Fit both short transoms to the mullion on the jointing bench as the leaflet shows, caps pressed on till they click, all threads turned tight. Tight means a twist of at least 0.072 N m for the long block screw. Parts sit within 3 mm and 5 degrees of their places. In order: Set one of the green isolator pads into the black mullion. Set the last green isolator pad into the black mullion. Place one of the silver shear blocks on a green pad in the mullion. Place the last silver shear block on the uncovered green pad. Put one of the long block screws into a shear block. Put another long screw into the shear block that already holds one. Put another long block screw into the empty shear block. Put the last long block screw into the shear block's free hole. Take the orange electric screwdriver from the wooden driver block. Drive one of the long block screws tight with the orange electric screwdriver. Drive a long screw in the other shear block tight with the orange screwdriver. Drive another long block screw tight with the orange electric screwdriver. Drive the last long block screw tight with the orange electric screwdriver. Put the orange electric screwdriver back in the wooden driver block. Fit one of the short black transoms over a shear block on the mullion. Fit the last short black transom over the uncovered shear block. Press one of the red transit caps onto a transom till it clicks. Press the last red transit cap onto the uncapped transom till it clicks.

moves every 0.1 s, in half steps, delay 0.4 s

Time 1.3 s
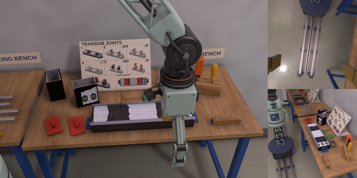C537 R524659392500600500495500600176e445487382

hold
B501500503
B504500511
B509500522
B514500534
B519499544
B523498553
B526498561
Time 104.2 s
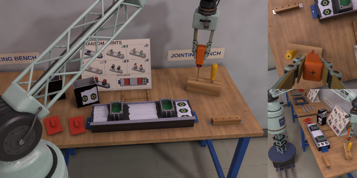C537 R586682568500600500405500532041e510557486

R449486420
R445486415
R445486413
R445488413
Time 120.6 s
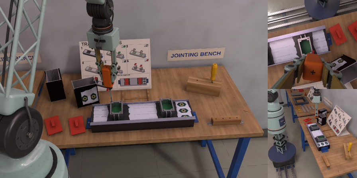C537 R463679514501600501405500532041e442491462

hold
hold
hold
hold
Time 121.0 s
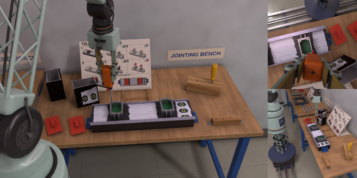C537 R464680514500600500405500532041e442491462

hold
hold
hold
hold
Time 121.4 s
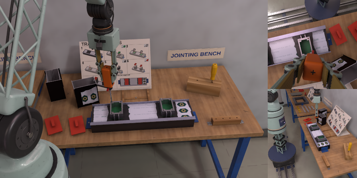C537 R464680514500600500405500531041e442491462

hold
hold
hold
hold
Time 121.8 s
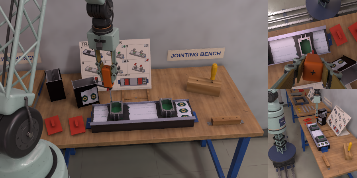C537 R463680514501600500404501529042e442491463

R498496499
R500482498
R500460498
R504438499
R529434501
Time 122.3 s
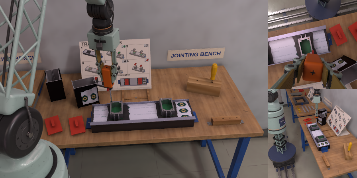C537 R464680514501600500405500530041e443491462

R560458501
R583498508
R590498504
R600494505
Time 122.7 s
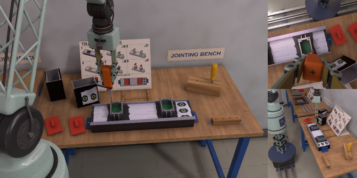C537 R464673514500600500405500531041e441487456

R609500507
R613502506
R615500506
R615502506
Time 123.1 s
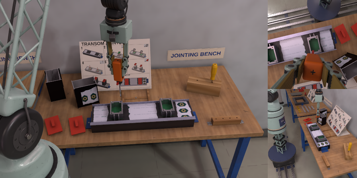C537 R479671514498600500405498532041e449489456

R613506506
R602512505
R586516505
R554518503
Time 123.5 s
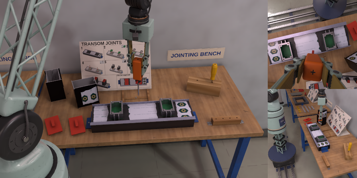C537 R506671516498600500405498531041e466495456

R525518502
R506512500
hold
hold
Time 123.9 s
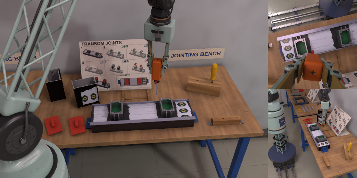C537 R526674517498600500405498532041e477502458

R500496500
hold
hold
R502504500
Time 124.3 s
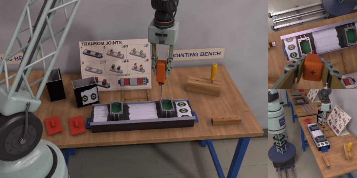C537 R528676517500600500405500532041e477502459

R503508497
R502510500
R500508500
R500508500
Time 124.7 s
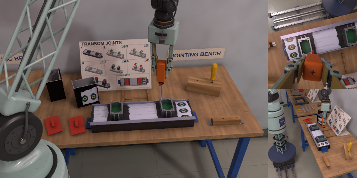C537 R528676517500600500405500532041e477502458

R500510500
R500510498
R500512500
R500514500
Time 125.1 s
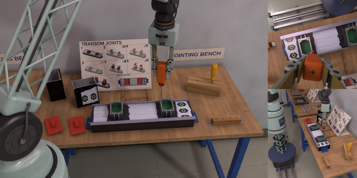C537 R529679517500600500405500532041e479504459

hold
hold
hold
R500514498
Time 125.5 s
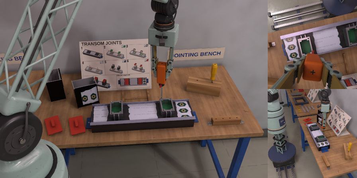C537 R529679517500600500405500532041e479504460

hold
hold
R500514500
R500514500
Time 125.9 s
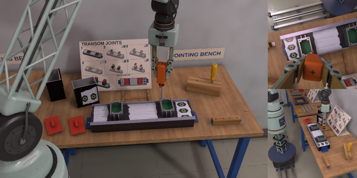C537 R529679517500600500405500532041e479504460

hold
hold
R500514500
hold
